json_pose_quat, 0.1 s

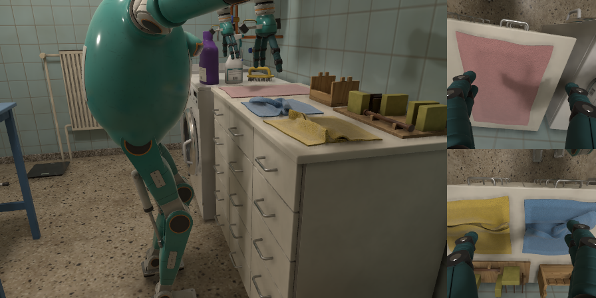R 342 -289 1034, 11 0 -99, 0 100 0, 126, tips 0 -75 146, 12 74 147, -12 74 147. L 400 272 1030, 14 0 -99, 0 100 0, 126, tips 0 75 145, 12 -74 147, -12 -74 147. Base. Camera -107 -1258 1133, 28 90 -34, 95 -30 -1
{"right": {"position": [0.342, -0.289, 1.034], "rotation": [0.056, -0.001, 0.998, 0.000], "gripper": 0.126, "thumb": [0.000, -0.075, 0.146], "index": [0.012, 0.074, 0.147], "middle": [-0.012, 0.074, 0.147]}, "left": {"position": [0.400, 0.272, 1.030], "rotation": [0.071, -0.002, 0.997, 0.001], "gripper": 0.126, "thumb": [0.000, 0.075, 0.145], "index": [0.012, -0.074, 0.147], "middle": [-0.012, -0.074, 0.147]}, "base": [0.000, 0.000, 0.000]}

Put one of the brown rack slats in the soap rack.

{"base": [0.009, -0.004, -0.006]}
